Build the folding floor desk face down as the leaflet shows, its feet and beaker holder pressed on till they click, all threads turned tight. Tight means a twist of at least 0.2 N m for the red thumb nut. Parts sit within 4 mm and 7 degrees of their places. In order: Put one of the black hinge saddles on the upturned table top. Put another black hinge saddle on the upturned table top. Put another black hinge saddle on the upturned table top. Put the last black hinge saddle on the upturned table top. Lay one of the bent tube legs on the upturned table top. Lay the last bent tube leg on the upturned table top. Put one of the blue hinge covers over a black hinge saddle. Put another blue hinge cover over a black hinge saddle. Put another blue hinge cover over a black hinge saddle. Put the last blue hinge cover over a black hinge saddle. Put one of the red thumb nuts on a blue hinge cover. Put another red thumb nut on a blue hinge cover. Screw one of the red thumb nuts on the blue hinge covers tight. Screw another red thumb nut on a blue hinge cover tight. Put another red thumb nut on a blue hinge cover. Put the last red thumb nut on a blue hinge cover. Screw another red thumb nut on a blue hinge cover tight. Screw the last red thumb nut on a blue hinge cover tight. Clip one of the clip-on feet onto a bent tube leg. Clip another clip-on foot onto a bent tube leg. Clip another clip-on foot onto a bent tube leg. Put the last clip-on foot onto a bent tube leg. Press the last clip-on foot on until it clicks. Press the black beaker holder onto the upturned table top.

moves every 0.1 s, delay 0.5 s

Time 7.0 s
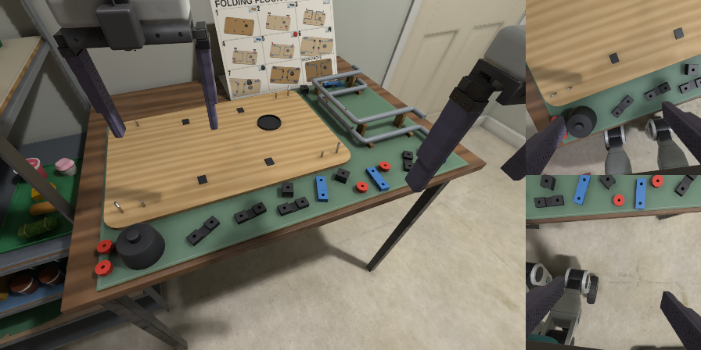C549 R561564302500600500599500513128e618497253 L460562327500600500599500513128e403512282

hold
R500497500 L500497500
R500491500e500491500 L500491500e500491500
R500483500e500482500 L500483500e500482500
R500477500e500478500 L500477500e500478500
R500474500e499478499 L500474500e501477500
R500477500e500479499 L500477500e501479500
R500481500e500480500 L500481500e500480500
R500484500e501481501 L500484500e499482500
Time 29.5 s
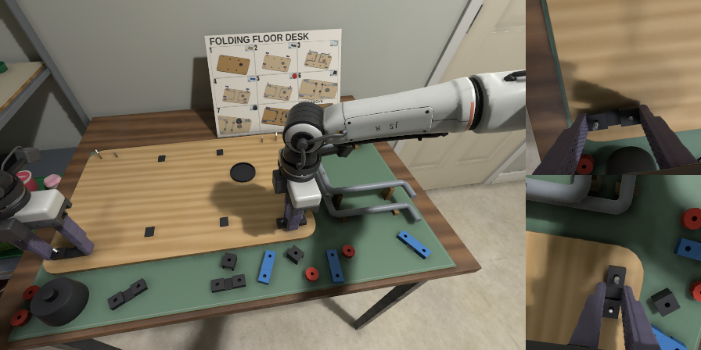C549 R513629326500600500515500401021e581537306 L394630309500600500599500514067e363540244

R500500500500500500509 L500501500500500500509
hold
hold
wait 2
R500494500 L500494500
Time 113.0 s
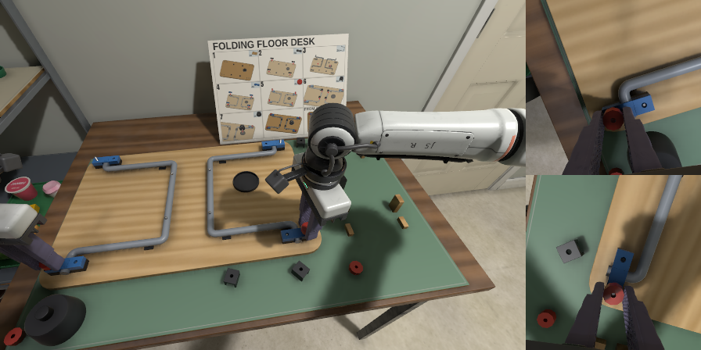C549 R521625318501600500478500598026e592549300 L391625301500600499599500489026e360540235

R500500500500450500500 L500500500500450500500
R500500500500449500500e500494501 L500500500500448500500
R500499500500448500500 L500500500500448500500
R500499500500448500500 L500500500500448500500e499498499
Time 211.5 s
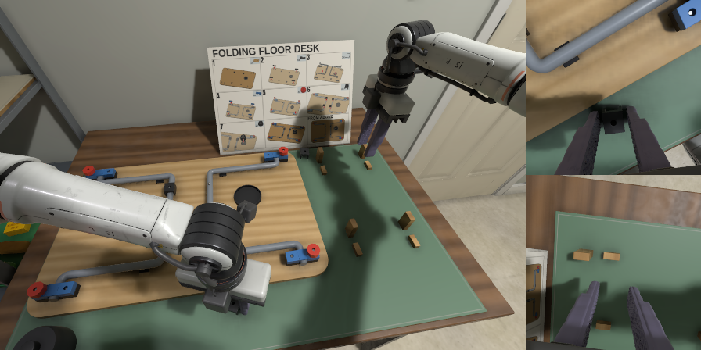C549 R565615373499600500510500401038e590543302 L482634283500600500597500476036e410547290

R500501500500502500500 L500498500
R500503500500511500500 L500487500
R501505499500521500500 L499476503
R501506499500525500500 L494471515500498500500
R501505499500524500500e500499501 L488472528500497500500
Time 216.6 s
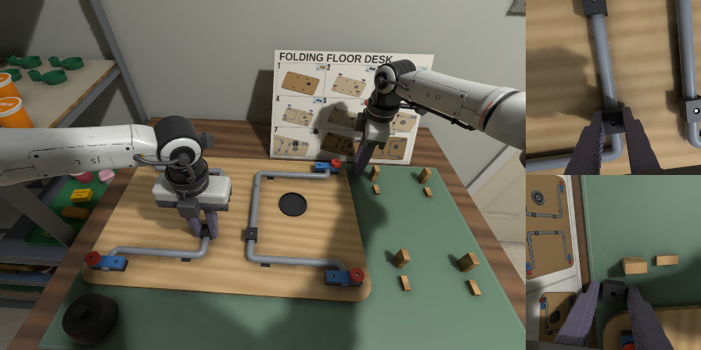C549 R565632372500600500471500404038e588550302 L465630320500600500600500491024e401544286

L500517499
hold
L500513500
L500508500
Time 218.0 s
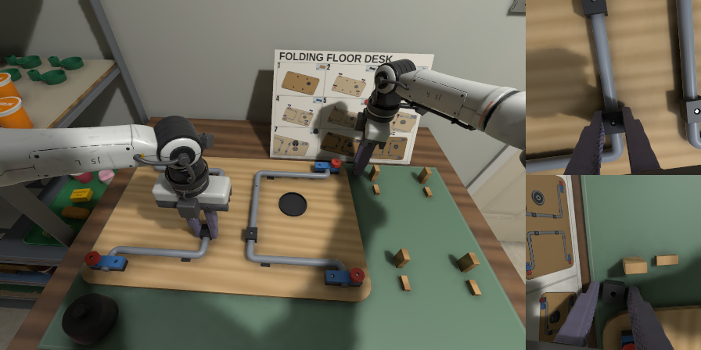C549 R565632372500600500471500404038e588550302 L465630320500600500600500491024e401545286

hold
hold
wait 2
R500499500 L500498500
R500489500 L500489500
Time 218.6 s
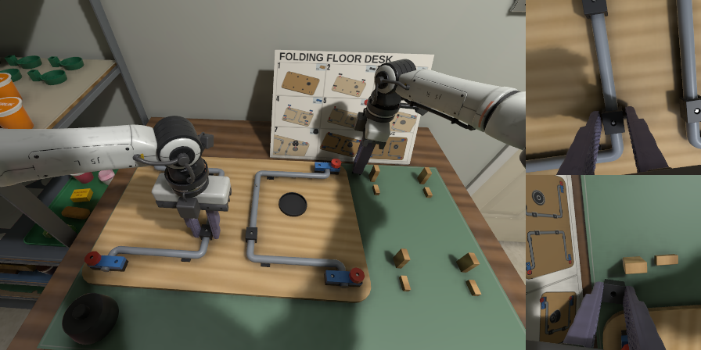C549 R565632372500600500471500404027e588550302 L465630320500600500600500491033e401545286

R499477500 L500478500500499500504
R492468498500499500500 L499468498
R483466494500498500500 L495462496
R469476490500497500500 L484467486
R456489486499496500500 L473477476
R450498485499496500500 L466490470
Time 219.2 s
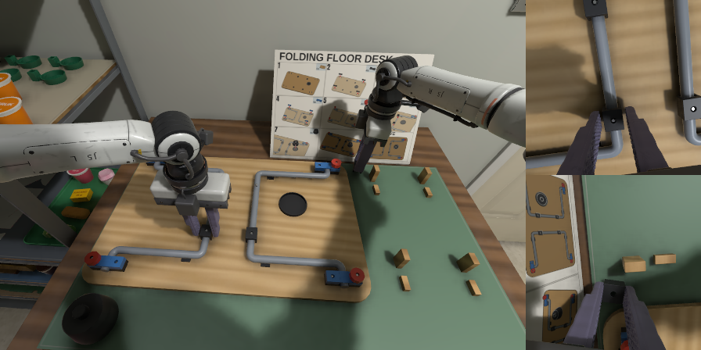C549 R565629372500600500471500404027e588549302 L465627320500600500600500492033e400543286

R450501485500496500500 L463498468
R451503485500495500500 L463502467e465498466
R451503485500495500500 L463502467e467499463
R451503485500496501500 L462502467e470500460
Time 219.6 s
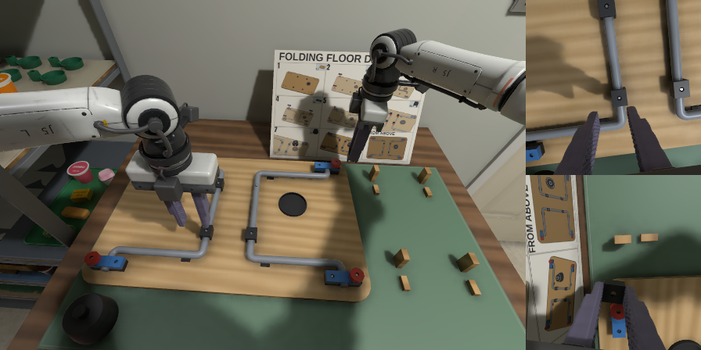C549 R554617369500600500474500403027e589544302 L460612316500600500600500492037e395536283

R451503485500496501500 L463502467
R453502486500496501500 L465502469
R456502487500496500500 L467502471
R462502488500496500500 L472501474
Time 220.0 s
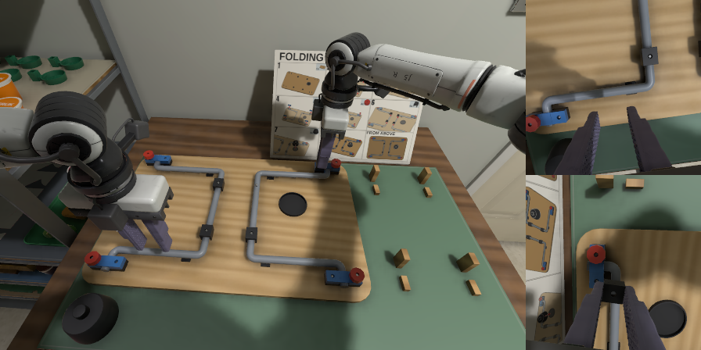C549 R532617363500600500481500402027e582544305 L444611302500600501600500492037e379534270

R468502490500497500500 L477501479
R475501493500498501500 L482501484
R482501495500498501500 L487501488
R491501497 L493500494
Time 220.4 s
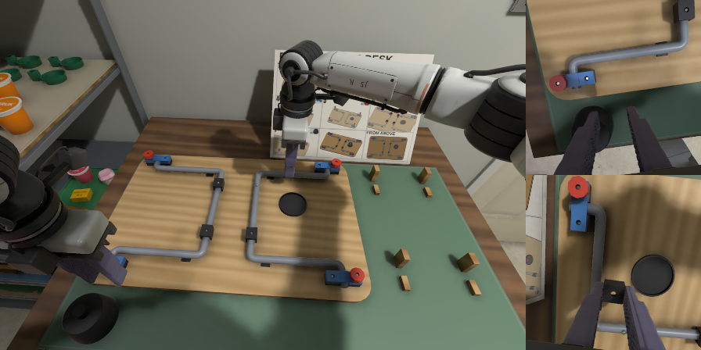C549 R511618357500600500487500401027e570545309 L428612288500600501600500492037e366535250

hold
R500500500
hold
hold
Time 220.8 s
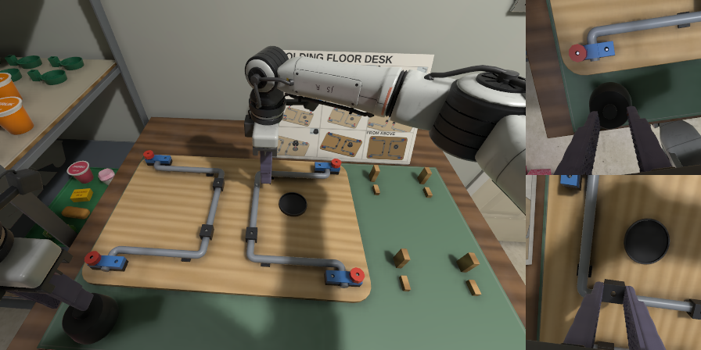C549 R498619353500600500492500400027e560546310 L418612279500600500600500492037e360537233

hold
R497502501 L500509500
R493504501500500499500 L500518501
R491505501 L500521501
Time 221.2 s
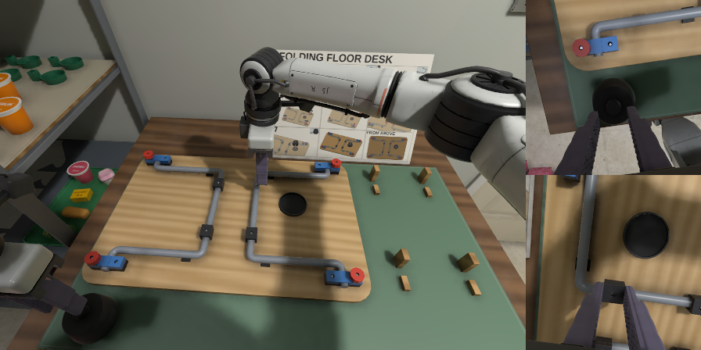C549 R496619352499600500492500400027e558546310 L417612278500600500600500492037e360537231

R492505501 L500520500
R496507501 L500516500
R498509500 L500512500
R500510500 L500506500
R500510500
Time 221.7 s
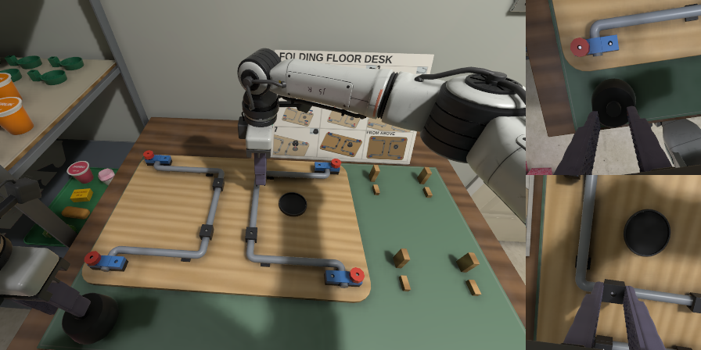C549 R495620353500600500492500400027e556546310 L417616279500600500600500492037e360538232

R500510500 L500500500
R500509500
R500505500
hold
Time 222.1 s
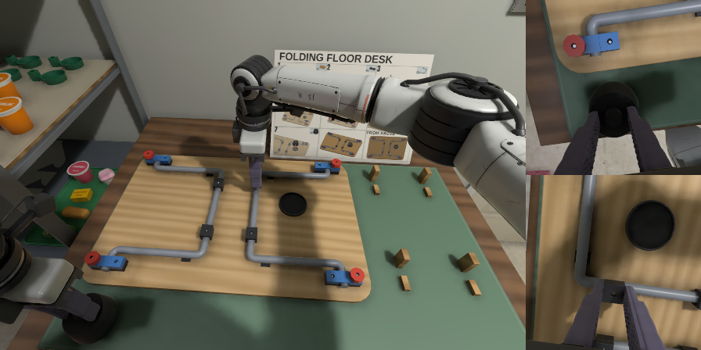C549 R493623353500600500492500400027e553548310 L417623279500600500600500492037e360540233

hold
R500502500500500500510
R500502500500500500509
hold
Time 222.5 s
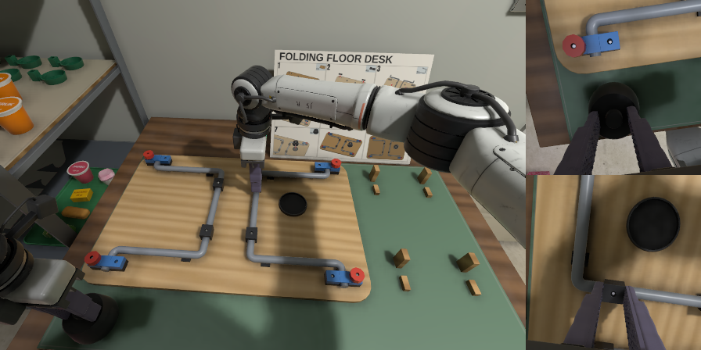C549 R493627353500600500492500400027e553550309 L417624279500600500600500492037e360540233

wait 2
R500500500
R500496500
R500490499
R500488499500500500464
hold
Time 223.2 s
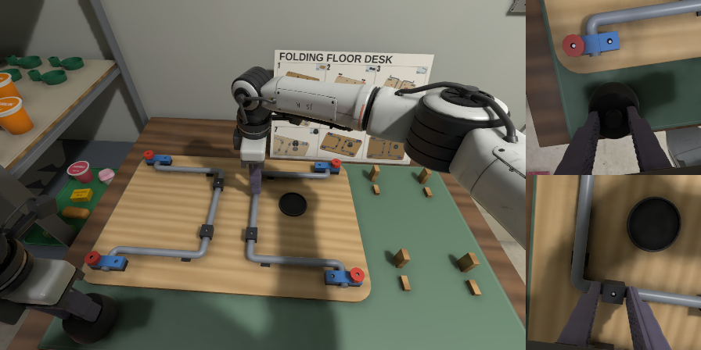C549 R493628353500600500492500400036e553550309 L417624279500600500600500492037e360540233

hold
hold
R500502500
R500505500
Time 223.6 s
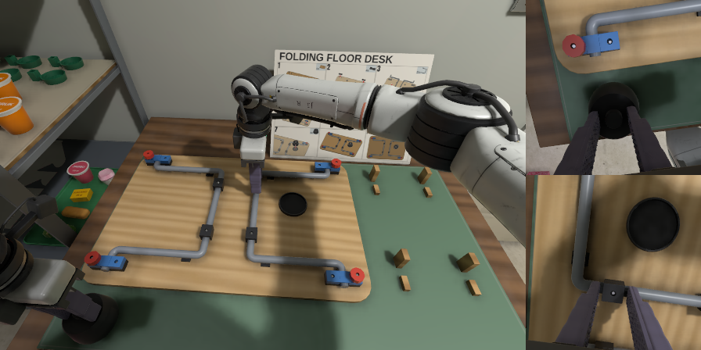C549 R493626353500600500492500400036e553549309 L417624279500600500600500492037e360540233

R500508500
R500509500
R500510500
R500512500
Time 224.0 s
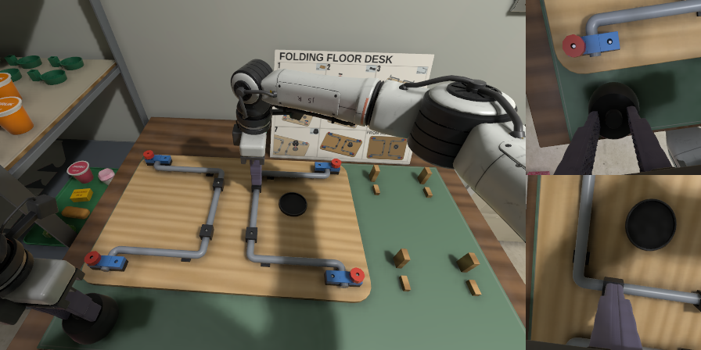C549 R493624353500600500492500400000e554548310 L417624279500600500600500492037e360540233

R500515500
R500518500
R500520500
R500523500
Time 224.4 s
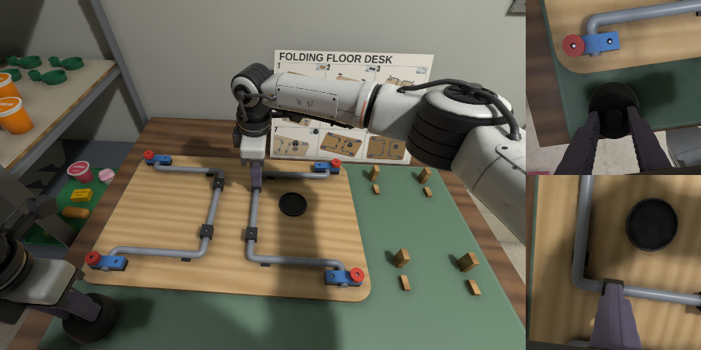C549 R493626353500600500492500400000e553549310 L417624279500600500600500492037e360541233

R500523500
hold
R500521500
R500516500
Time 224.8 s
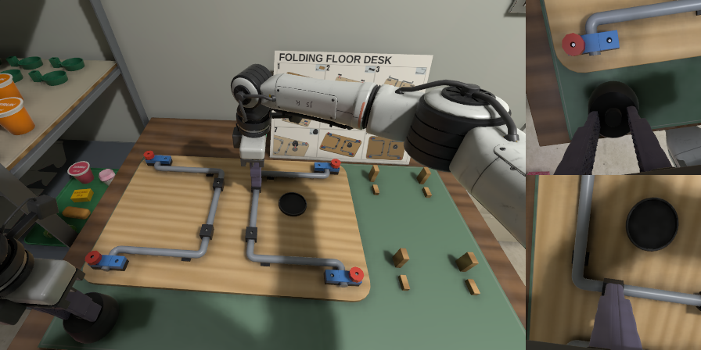C549 R492626354500600501492501400000e553550310 L417624279500600500600500492037e360541234

R500510500
R500505500
R500500500
R500495500
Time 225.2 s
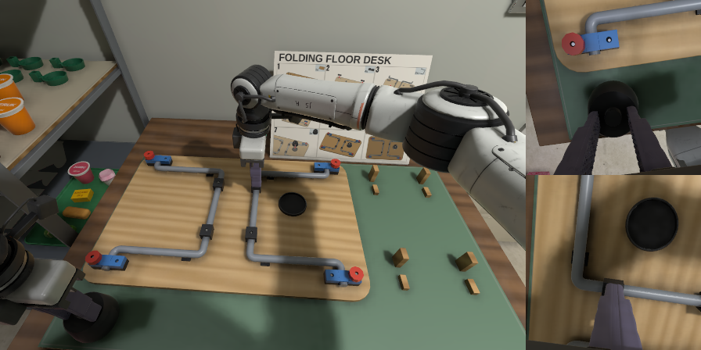C548 R492626354500600500492500400000e552550311 L417624279500600500600500492037e360541234

R500493501
hold
hold
hold
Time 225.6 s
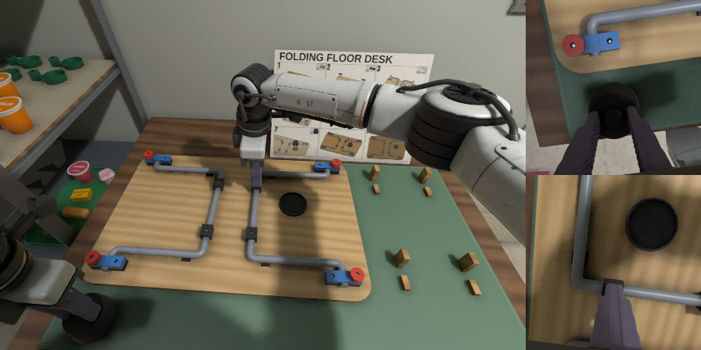C549 R493626353501600500492500400000e553549310 L417624279500600500600500492037e360540233

hold
hold
R500501499
hold
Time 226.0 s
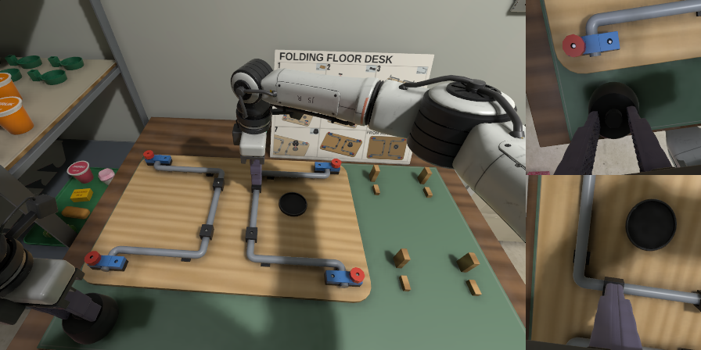C549 R493624353500600500492500400000e553548310 L417624279500600500600500492037e360540233

hold
R501500500
hold
L500500500500500500473
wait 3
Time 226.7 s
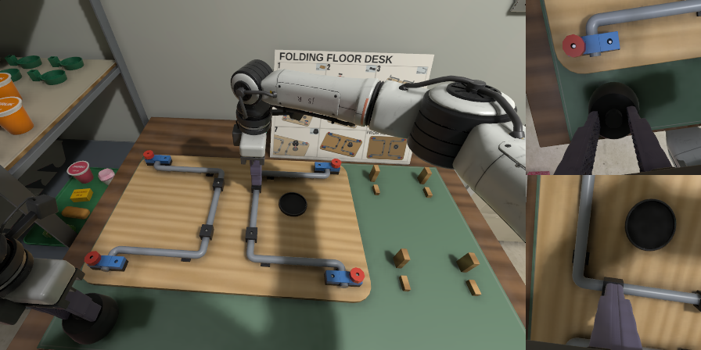C549 R493624353500600500492500400000e554548310 L417624279500600500600500492037e360540233

hold
hold
hold
hold
R501499500500500500540 L500498500
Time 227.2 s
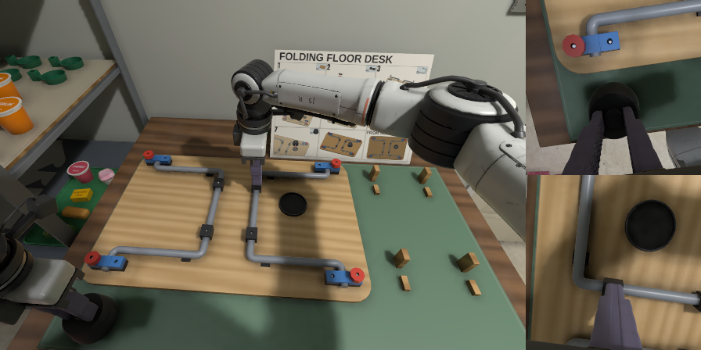C549 R493624353500600500492500400000e554548310 L417624279500600500600500492021e360540233

R505495499500500500540 L501488500
R510490499500500501540 L503476503
R519487497500500501540 L514472513
R527486496499500500540 L526475523e510486539
R532487496499500500536e531491498 L535485531
R535487495e534488496 L539494535
R537486495e536492493 L542499536500500499500
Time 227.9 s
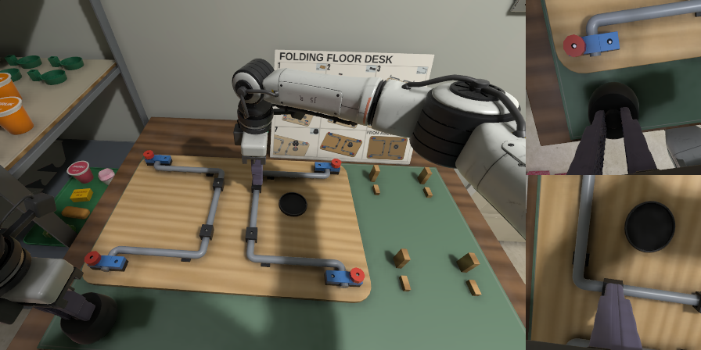C549 R494623352500600500492500400004e555548310 L417621279500600500600500492020e360540232

R537486495e535494491 L542500537
R537487495 L541499537
R538487495 L541500537
R537486495 L541500537
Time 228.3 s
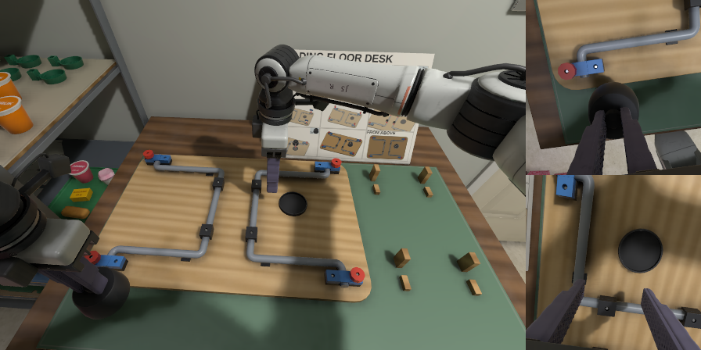C549 R505617351500600500493500400080e567545309 L427611288499600500600500492020e365534248

R537486495 L541499537
R537486495 L541499537
R537486495 L541500537
R536487495 L541500537
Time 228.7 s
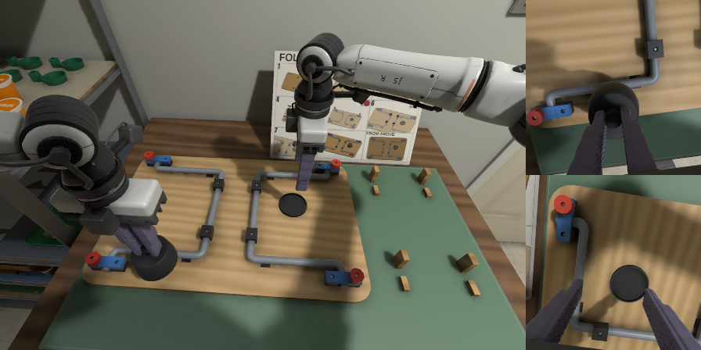C549 R521612348499600500492500400080e583542305 L446611303500600499600500492020e380533270

R535487495 L540499537
R532488495 L539499536
R529489496 L538500535
R525491497 L533500532
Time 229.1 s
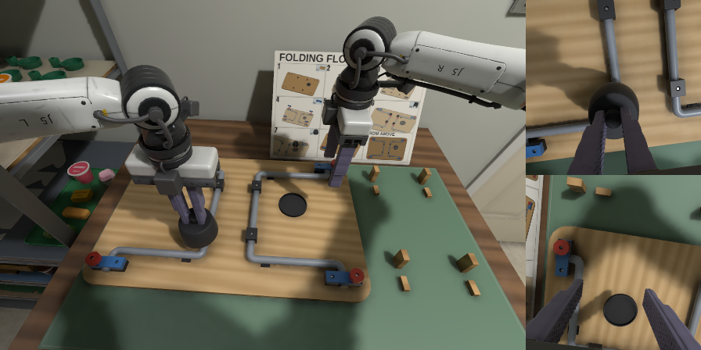C549 R538606346499600500493500400080e596539299 L465611319500600499600500492020e399535285

R520493498 L527500527
R516495498 L520500521
R512496498 L513500515
R506497499 L506500508
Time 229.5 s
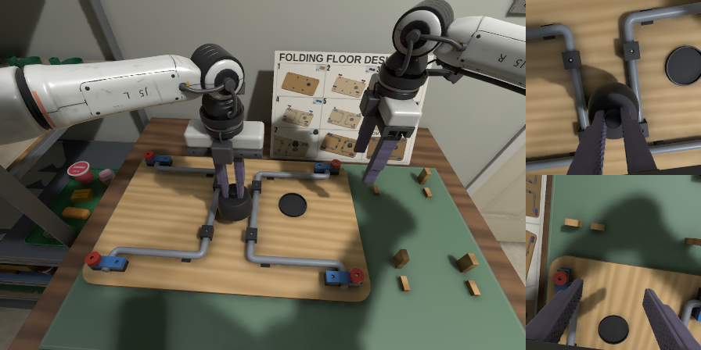C549 R553600344499600500493500400080e607537291 L483611335500600498600500492020e421536293

L501500503
hold
hold
hold
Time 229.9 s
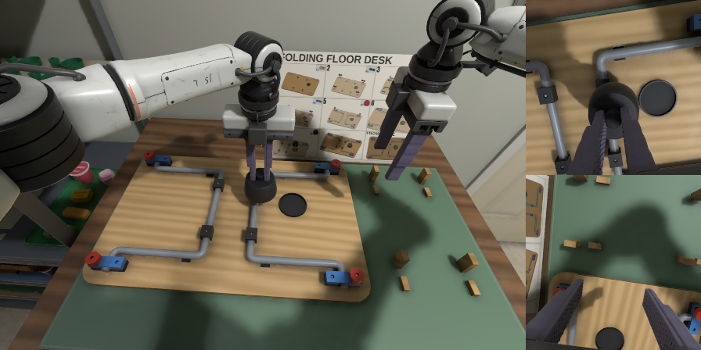C549 R562596342499600500493500400080e612536286 L496611346500600499600500492020e442538294

hold
B500500495
B500500481
R501500499 L501500500 B500500464
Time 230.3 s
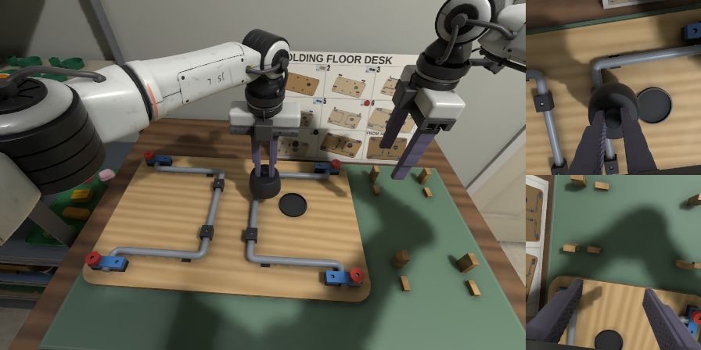C549 R564596342500600500493499400080e612536285 L498611348500600500600499492020e446539294

B500500455
L502500499 B500500459
R500500500 L500500500 B500500473
hold
R498500501 L498500501
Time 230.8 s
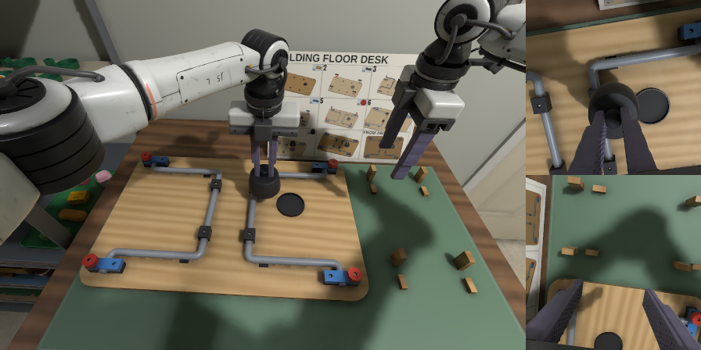C549 R564596342500600499493499400080e613536285 L498611348501600500600499492020e446539294

hold
hold
hold
L500503497
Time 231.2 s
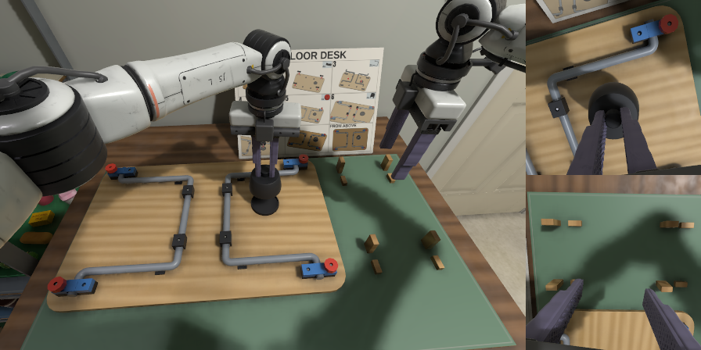C549 R564596342499600500493500400080e612536285 L498611348500600500600500492020e446539294

L499506494
L499507493
L500507493
L500507493
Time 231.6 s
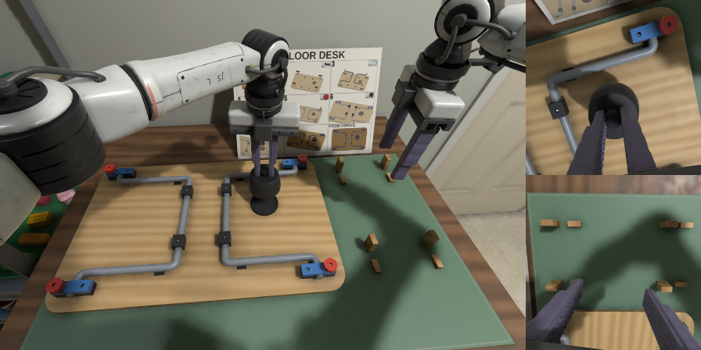C549 R564596342500600500493499400080e612536285 L498611348500600500600499492020e446539294

L500507493
L500507493
L500507494
L500508496
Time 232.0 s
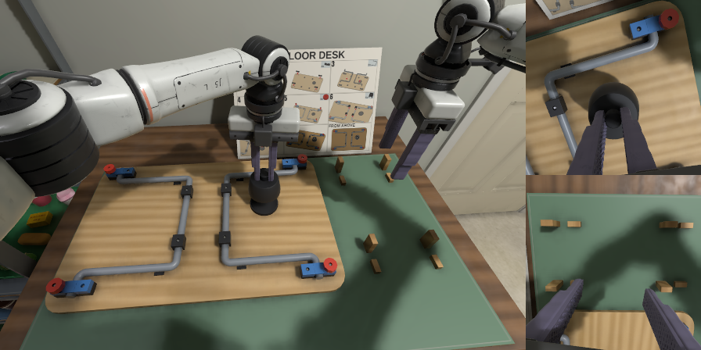C549 R564596342500600500493499400080e612536285 L498613346500600500600500492020e443539294

L500509497
L499510498
L499508500
L500505500
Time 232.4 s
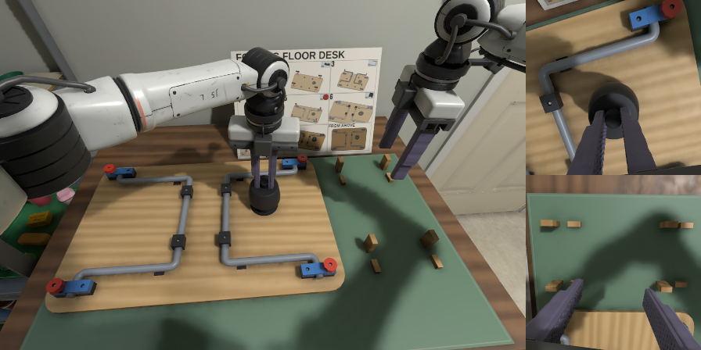C549 R564596342500600500493500400080e612536285 L498616343500600500600500492020e441541294

hold
hold
L501505500
L501508500
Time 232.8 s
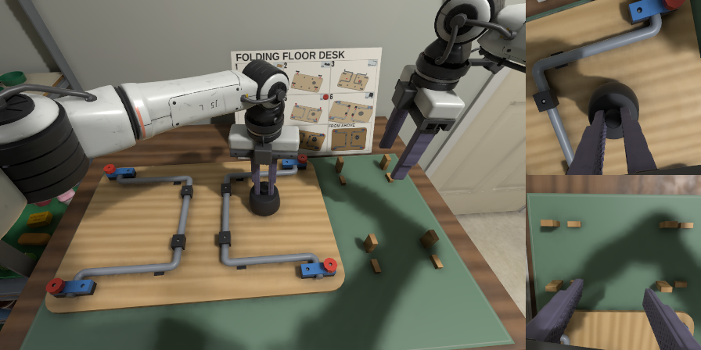C549 R564596342500600500493500400080e612536285 L497620342500600500600500492020e440543294

L500510500501500501500
L500513499
L500515499
L500518499
L500520498
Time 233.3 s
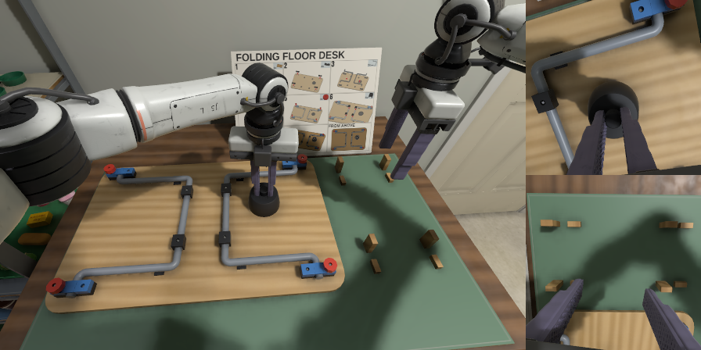C549 R564596342500600500493500400080e612536286 L497621342500600500600500492020e440543294

L499522498
L499522498
L499521498
L499516498
